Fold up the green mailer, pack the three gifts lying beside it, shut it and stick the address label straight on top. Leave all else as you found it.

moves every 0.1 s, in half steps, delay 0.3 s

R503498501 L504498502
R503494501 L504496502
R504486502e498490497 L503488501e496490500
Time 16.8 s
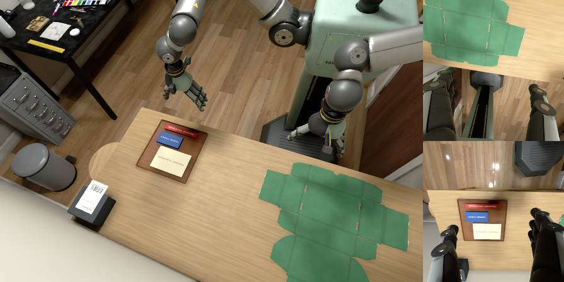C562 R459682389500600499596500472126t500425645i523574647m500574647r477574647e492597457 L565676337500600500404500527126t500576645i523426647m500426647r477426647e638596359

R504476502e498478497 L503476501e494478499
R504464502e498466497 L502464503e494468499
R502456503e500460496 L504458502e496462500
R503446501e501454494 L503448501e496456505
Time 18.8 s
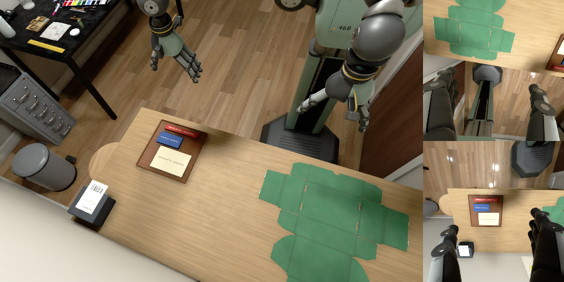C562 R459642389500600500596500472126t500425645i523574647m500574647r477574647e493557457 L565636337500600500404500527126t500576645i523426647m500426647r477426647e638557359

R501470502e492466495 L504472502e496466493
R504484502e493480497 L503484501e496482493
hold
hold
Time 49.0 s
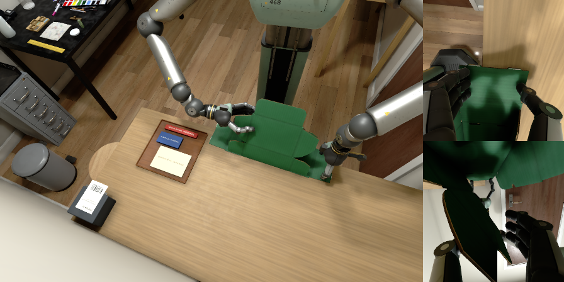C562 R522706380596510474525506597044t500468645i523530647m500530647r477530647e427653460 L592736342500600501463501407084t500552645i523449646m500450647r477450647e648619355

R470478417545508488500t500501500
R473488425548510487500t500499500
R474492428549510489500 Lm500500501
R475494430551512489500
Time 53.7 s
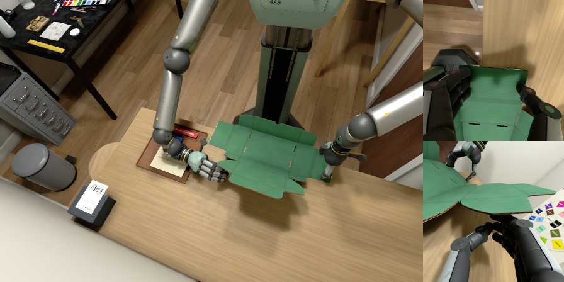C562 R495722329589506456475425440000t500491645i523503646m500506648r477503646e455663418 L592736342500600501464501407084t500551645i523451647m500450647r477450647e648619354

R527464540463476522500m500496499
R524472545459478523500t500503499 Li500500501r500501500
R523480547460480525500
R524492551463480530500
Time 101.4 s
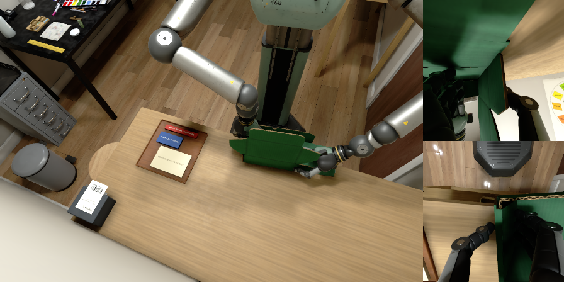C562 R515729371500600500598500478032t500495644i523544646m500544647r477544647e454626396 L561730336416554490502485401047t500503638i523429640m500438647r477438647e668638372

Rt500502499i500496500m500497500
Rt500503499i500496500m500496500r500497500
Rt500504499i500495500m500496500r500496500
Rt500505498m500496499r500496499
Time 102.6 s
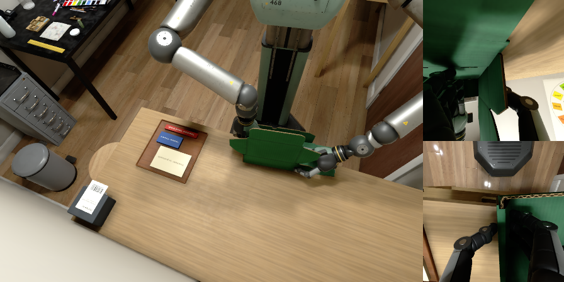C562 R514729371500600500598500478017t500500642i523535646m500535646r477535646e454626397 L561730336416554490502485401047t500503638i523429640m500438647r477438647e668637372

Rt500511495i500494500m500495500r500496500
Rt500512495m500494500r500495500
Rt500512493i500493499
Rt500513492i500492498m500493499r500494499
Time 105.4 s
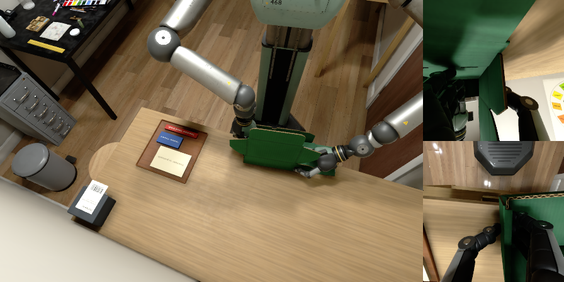C562 R513730371500600500598500478004t500507640i523529646m500528646r477528646e453626397 L561730336416554490502485401047t500503638i523430640m500438647r477438647e668638372

Ri500499500m500499500r500499500
Ri500496501m500496501r500495500
Ri500495501m500495501
hold
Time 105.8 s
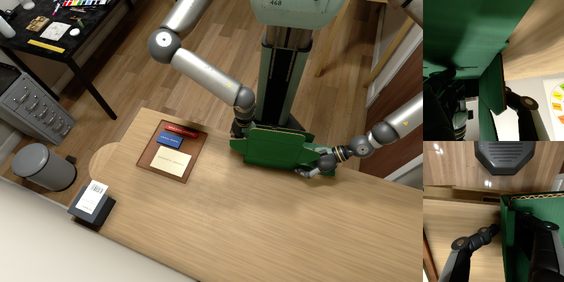C562 R512732371499600500598500478021t500500638i523538646m500538646r477538647e453627397 L561730336416554490502485401047t500502638i523429640m500438647r477438647e668638372

hold
hold
R500484500500498500500
R501466498
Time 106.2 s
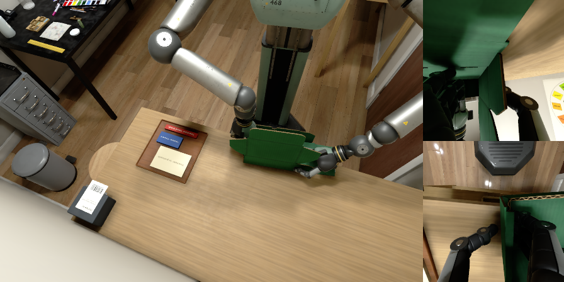C562 R512731371499600500598501478016t500499639i523533647m500533647r477533646e453627397 L561730336416554490502485401047t500502638i523429640m500438647r477438647e668638372

R501446498500498500500
R498432501e494442494
R492428500e489432497
R487442504500500500500e485446505
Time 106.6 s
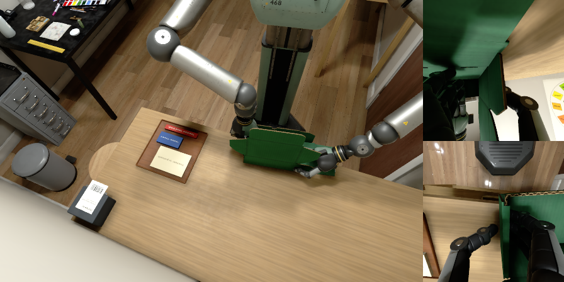C562 R513725370499600500598501479016t500499639i523533647m500533647r477533646e452623397 L561730336416554490502485401047t500502638i523429640m500438647r477438647e668638372

R485474505
R487508504
R492524502
R496526501
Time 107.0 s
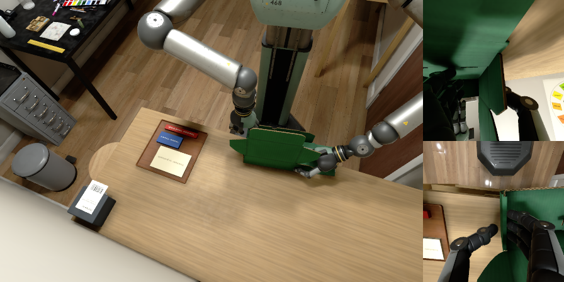C562 R510714371499600499598500480016t500499639i523533647m500533647r477533646e450613397 L561730336416554490502485401047t500502638i523429640m500438647r477438647e668638372

R501516502
Ri500502501m500502501
Ri500503502m500504502
Ri500504502
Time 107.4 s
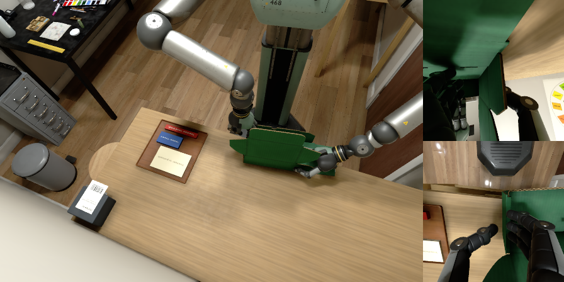C562 R510716371500600499598499480015t500499639i523531646m500531646r477533646e449615398 L561730336416554490502484401047t500503638i523429640m500438647r477438647e668638372

R499510502i500503501m500503501 Lt500504504
R504494499501492504500i500501500m500501500 Lt500506505
R510476497501482504500i500500499m500500499 L506520506493500498500t500506506
R519472492499474502500t500495502i500501500m500501500r500502500 L506520505495500497500t500502502
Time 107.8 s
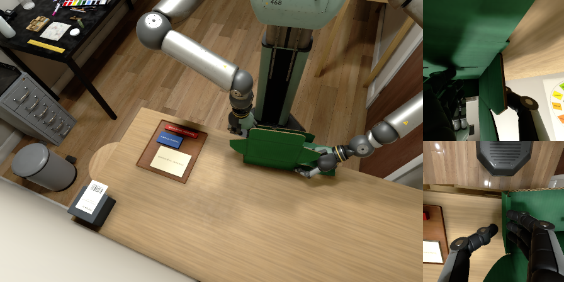C562 R510716371501600500598499480015t500499639i523532646m500532646r477533646e449615398 L561730336416554490502485401048t500503639i523429640m500438647r477438647e668638372

R523480493498466501500t500484504i500505500m500505500r500505500 Lt500499499
R521492494500468500500t500475505i500509501m500509501r500509500 L504520505493500496500
Rt500472504i500511500m500511500r500511500 Lt500498498
R500500500500496500500t500474503i500512500m500512500r500512500
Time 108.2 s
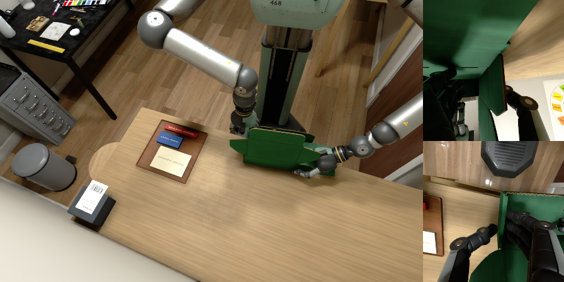C562 R513712369500600499600500498021t500495640i523533646m500533646r477535646e452612396 L561730336416554491502486401052t500508643i523430640m500438647r477438647e668638372

Rt500479502i500512500m500512500r500512500
R498500501500500500500t500483501i500511500m500511500r500511500 L506518506
Ri500506500m500506500r500506500
Ri500502500m500502500r500502500 L500500500500500500500
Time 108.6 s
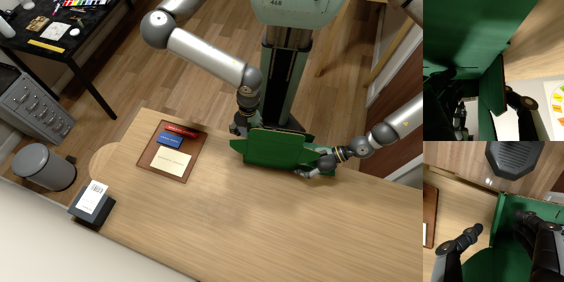C562 R514712369500600499600500506063t500466645i523547647m500547646r477548647e453611395 L561730336417555491502487401050t500506641i523430640m500438647r477438647e668638372

Ri500499500m500499500r500499500
Rt500498500i500498500m500498500r500498500 L496498501
Ri500497500m500497500r500497500 Lt500502502
Ri500497500m500497500r500497500
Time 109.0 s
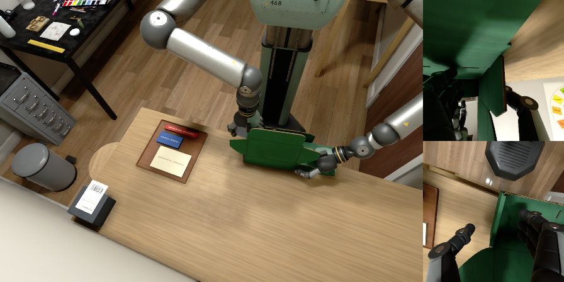C562 R514712369500600500600500505079t500456645i523552647m500552646r477553647e453611395 L561731336417555492502489401050t500505641i523430641m500438647r477438647e668638372

Ri500497500m500497500r500497500
Ri500497500m500497500r500497500
Ri500497500m500497500r500497500
Ri500497500m500497500r500497500 Li500500501
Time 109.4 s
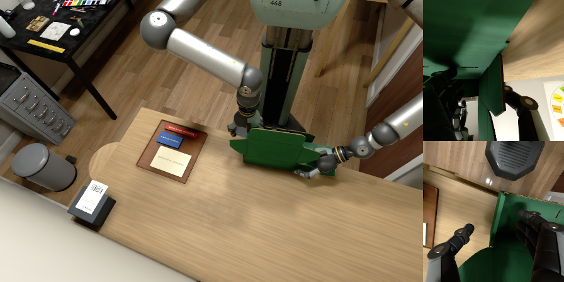C562 R514712369500600500600501505076t500455645i523549646m500548646r477550647e453611395 L561730336417555492502487401052t500507643i523430641m500438647r477438647e668638372

Ri500497500m500497500r500497500
Ri500497500r500496500
R501498502500496500500m500498500 L499502504498500499500
R508498500500484500500 L502510506493500498500
R518498497499470498500 L502518508491500497500
R523498493501458498500 L503520510495500497500i500501501
R526498490502450499500 L504522507
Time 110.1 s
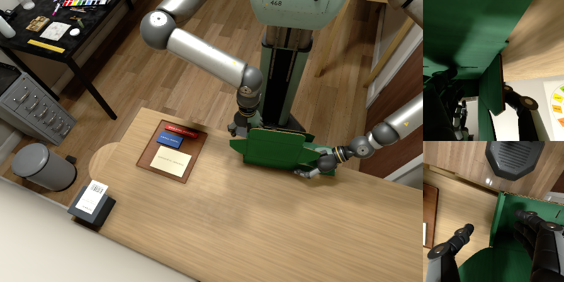C562 R515712369499600500600501508073t500454645i523544646m500545646r477545647e454611394 L561730336417555491501487401052t500508643i523430642m500438647r477438647e668637372

R526500490500448500500 L503522503497500497500
R524500489500448500500 L503522503497500497500
R520500492500448500500 L504522505497500497500
R519500494499446498500e522486489
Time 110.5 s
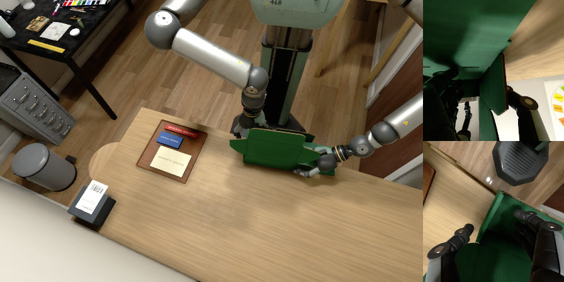C562 R520712367500600500592500540072t500454645i523544646m500544646r477544647e459610391 L561730337417555492501487401052t500508643i523432642m500438647r477438647e668637372

R513502496499448498500e520486492 L502520506495500497500
R511504496500448500500
R510506497500452500500 L502520506495500497500
R510508497500454500500
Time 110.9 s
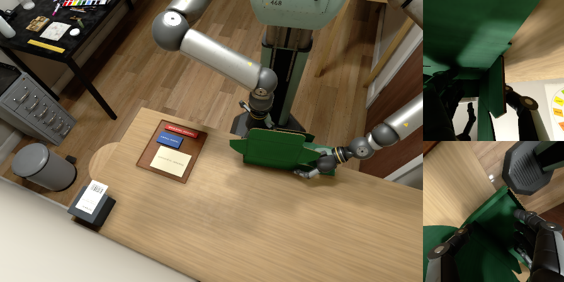C562 R525712365500600500569500572072t500454645i523544646m500544646r477544647e464607389 L561731337417556494501491400052t500508643i523432642m500438647r477438647e667637371

R507508496500460500500 L504520505495498497500
R508516498500466500500
R510536497499470498500 L502520506495500497500
R511556495499478498500
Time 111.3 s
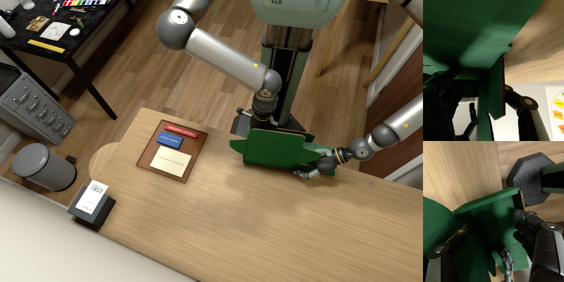C562 R527714364500600500539500592072t500454645i523544646m500544646r477544647e468606387 L561731336417556495501493400052t500508643i523433642m500438647r477438647e666637371

R510568493500488500500 L502520508495500497500
R510560493 L502520508495500497500
R504534499
hold
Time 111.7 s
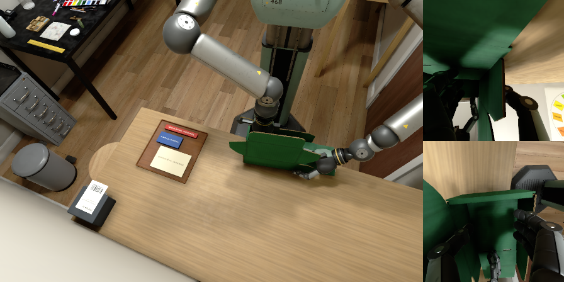C562 R529723363500600500521500598072t500454645i523544646m500544646r477544647e473613385 L561732336418557496501495400052t500508643i523432642m500438647r477438647e666637370

hold
R498498501
R498500501t500497499i500503500m500503500r500503500
R498504501t500492499i500506500m500506500r500506500
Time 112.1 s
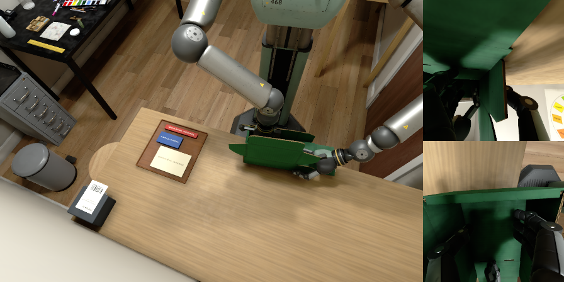C562 R531729362500600500520500598072t500454645i523544646m500544646r477544647e474616385 L561732336418557497501497400052t500508643i523433642m500438647r477438647e666637370

R498506501t500487499i500509500m500509500r500509500
R498508501t500484499i500511500m500511500r500511500
R498510501t500483499i500510500m500510500r500510500
R498510501t500485498
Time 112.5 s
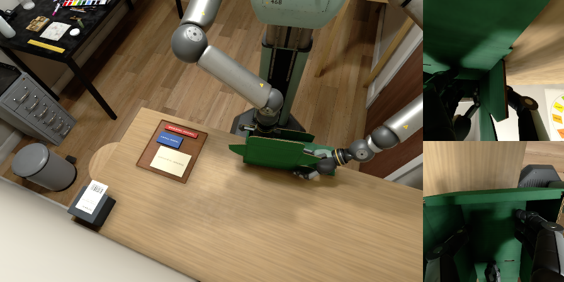C562 R530730362500600499520501598083t500449645i523549647m500549646r477549647e474617385 L561732336418557497501496400052t500508643i523433642m500438647r477438647e666637370

R498508501t500488498m500504500
R498512501i500503500m500504500r500504500
R498512499t500488497r500504499e506504498
R498510499t500488497m500504499r500504499e506502498
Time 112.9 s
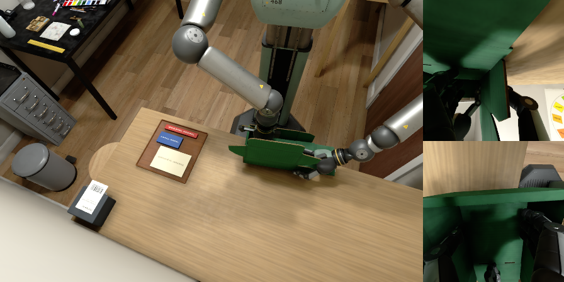C562 R530731362500600499520501598099t500440645i523558647m500557647r477557647e474618385 L561732336418557497501496400052t500508643i523433642m500438647r477438647e666637370

Rt500487497e504502499
Ri500503499r500505499
hold
Rm500505499r500506498 L508510506t500522502i500529504m500522501r500522501
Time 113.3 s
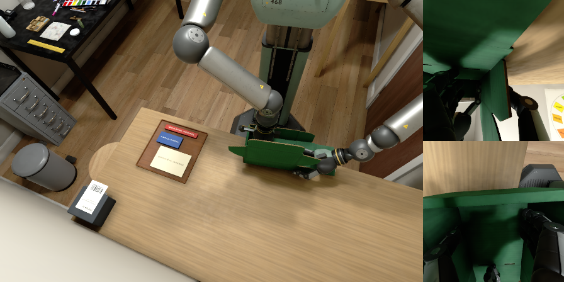C562 R531732362500600499520501598100t500440645i523558647m500558647r477557647e475618385 L561732336418557497501496400052t500508643i523433642m500438647r477438647e666638370

L528482508t500529502i500531504m500519500r500519500
Rm500505499r500507498 L550452506t500533501i500529503m500514499r500514499
Ri500504499m500506499 L565434501t500524500
L574438502495504497500i500499500
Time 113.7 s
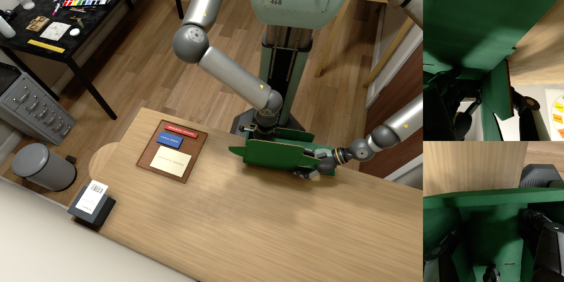C562 R531732362500600499520501598101t500440645i523558647m500558647r477557647e475617385 L563731337419558496501496400051t500521645i523449646m500452648r477452648e668636372

Rm500506498r500508498 L575444500498510492500i500494501
Rt500486496m500506498r500509498 L569454492498518488500
R500506506502506499500i500505498m500507498 L544474487497522484500t500502500i500496500
R501506510502512499500 L526490482496526480500
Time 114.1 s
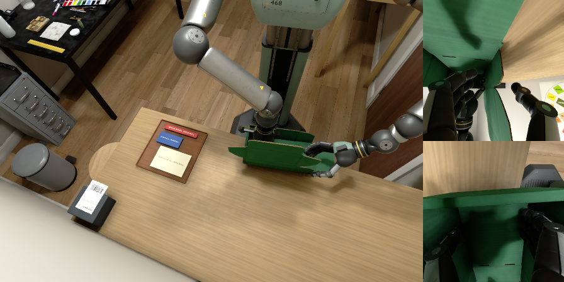C562 R530732362500600499520501598101t500440645i523558647m500558647r477557647e475617385 L579718337420560497498493400070t500544645i523460646m500456647r477456647e680625380

R499506511500512500500t500486496i500506498m500508498r500510498 L516498478497530478500
R499506511500512500500 L514500477497532476500
R499506511502512499500i500507499m500508498 L512502478496534474500e443474438
R499506511502512501500t500485496r500510498 L509506481497532476500e440478439
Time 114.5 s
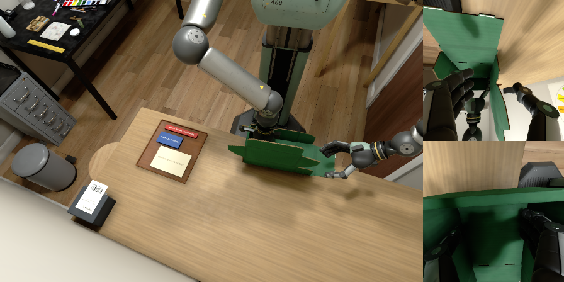C562 R531732362500600499526501597100t500440645i523558647m500558647r477558647e474618385 L587715334429570509479492403072t500545645i523456647m500456647r477456647e678620376

R499506511502514501500i500508499m500509498r500510497 L505506482497530478500e437480444
R499506509502512499500r500510497 L500516487498526480500e438490454
Rt500484495i500507498 L491528490497522482500
R498506507i500507498m500509497r500511497 L483542499498518486500
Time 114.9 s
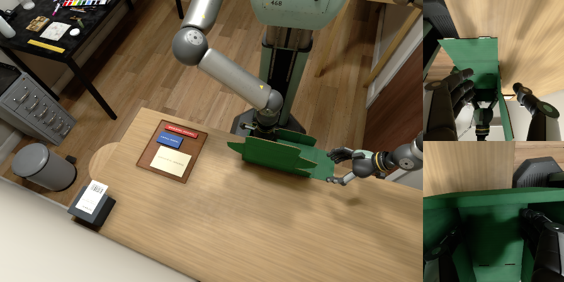C562 R531732364500600499534501594101t500440645i523559647m500558647r477558647e474619385 L590716329446581523456495410072t500545645i523456647m500456647r477456647e667616365

L473550508
L472548513
Rm500510497 L482528510
Rr500512496
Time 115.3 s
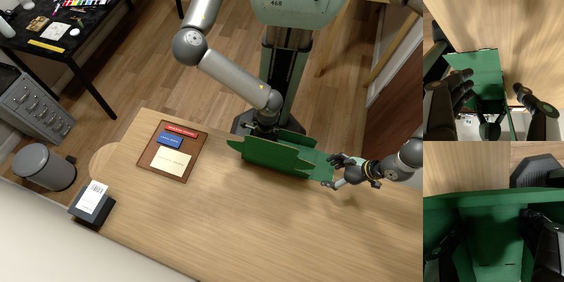C562 R531732364500600499536501593101t500440645i523559647m500558647r477558647e474619385 L587725328457586528444499417072t500545645i523456647m500456647r477456647e656618358

Rt500483494m500511497
Ri500508497
hold
Rt500483495r500513496 L499498502499500498500
Rm500512497 L498496501
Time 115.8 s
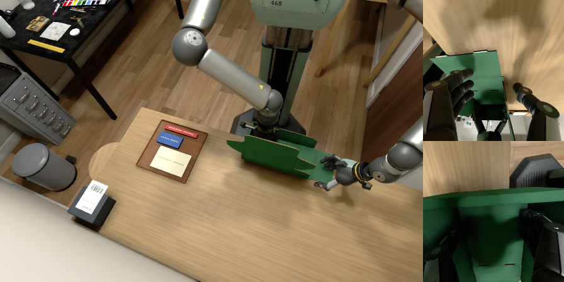C562 R531732364500600499536501593101t500440645i523558647m500558647r477558647e474619385 L585729329457586528445499417072t500545645i523456647m500456647r477456647e654620357

Ri500509498r500514496
Ri500510498
Rm500512497
Rr500514496
Rt500489497i500506498m500508498r500510497
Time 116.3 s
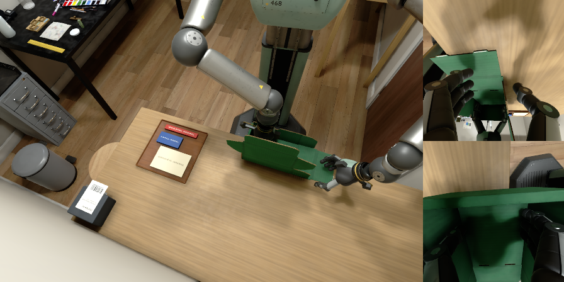C562 R531732364500600499536501593101t500440645i523559647m500559647r477558647e474619386 L585728329457586528445499417072t500545645i523456647m500456647r477456647e654620357

R496508507t500501499i500498499m500498499r500499499 L491498505500498500500
R494512506t500507500i500493500m500493500r500493500 L481498508500496500500
R492516507t500510500i500490500m500490500r500490500 L476498511
R491512505500500500500i500494500m500495500r500494500 L472498513
R491508505t500506500i500495500m500495500r500495500 L472498513
R493508504t500499500i500496500m500496500r500497500 L471498515
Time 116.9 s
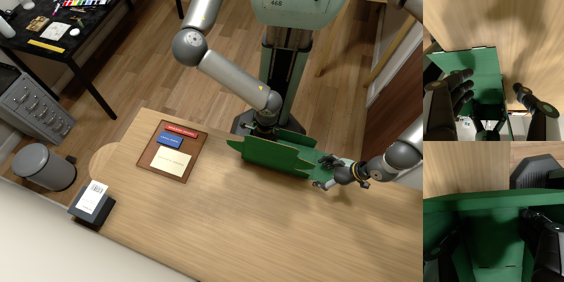C562 R530734364500600500536500593090t500445645i523553646m500553647r477553647e473621386 L582728330457586527446499416072t500545645i523456647m500456647r477456647e653620357

R490510503500498500500t500499500i500497500 L473498515
R488514502t500501500 L476500516
R488516502t500504500i500496500m500496500r500496500 L484500524501498504500
Rt500513499i500491500m500491500r500491500 L495500537505496509500
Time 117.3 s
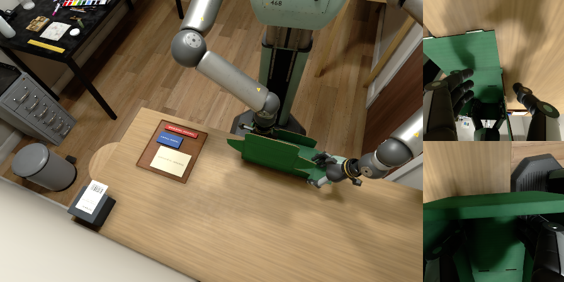C562 R530735364501600500536500593083t500449645i523548646m500550646r477549646e472621386 L576728333457586527446499416072t500545645i523456647m500456647r477456647e651621356

Rt500518499i500488500m500488500r500488500 L504502547509492516500
Rt500515499i500490500m500489500r500490500 L505502551514488525500
Rt500509500i500495501m500494501r500495501 L496502547517486528500
Rt500502501i500500501m500498501r500498501 L482504543515484529500
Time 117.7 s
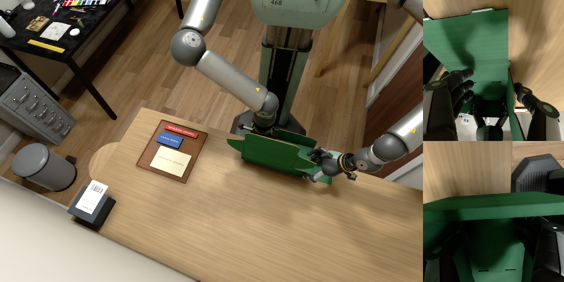C562 R529735364501600500535500594075t500454645i523545646m500547646r477546646e472621386 L574728340451582528449499414072t500546645i523456647m500456647r477456647e656624359

Rt500499501i500501501m500500501r500500501 L465504536511486522500
Rt500496500i500502500m500501500r500501500 L452502529507488515500t500498500
Rt500495500i500503500 L444498523503492510500e486518494
R491516505t500494500m500501500r500501500 L442498522501496504500
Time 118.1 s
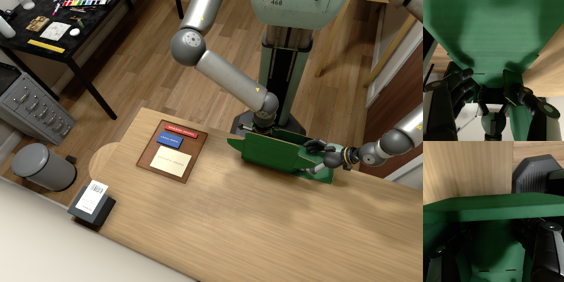C562 R529735364501600500535500594067t500460645i523543646m500544646r477544646e472621386 L571729349433568529459499409073t500547645i523456647m500456647r477456647e664630366

Rr500502501 L446496514499490496500
Rt500493501m500502501 L450496509497478490500
Ri500504501 L459494502497466484500
L464490498496460480500
